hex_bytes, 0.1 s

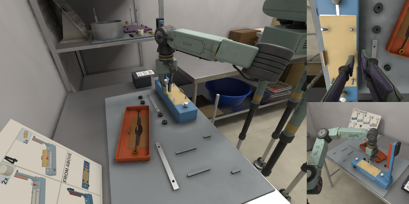R 43 363 664, 0 100 0, -96 0 -29, 15. Base. Camera 1281, -3 55 84, 100 6 0

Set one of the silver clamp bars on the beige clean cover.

90985D7D3800800800C44800800800
